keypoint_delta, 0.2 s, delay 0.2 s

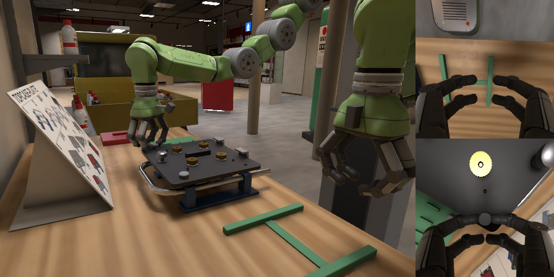R -166 233 712, 0 100 0, -45 0 -89, 17, tips 18 -16 130, 18 17 130, -18 9 127, -18 -9 127. L 239 190 377, 0 100 0, 47 0 -88, 24, tips 18 20 131, 18 -20 131, -18 -20 131, -18 20 130. Base. Camera 302, 0 28 96, 100 0 0

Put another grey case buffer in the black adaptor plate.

R500502500493500487506500513t500504498i500494498m500501500r500499500 L500500500502500496498500504t500501499i500500500m500499500r500501500 B500500500
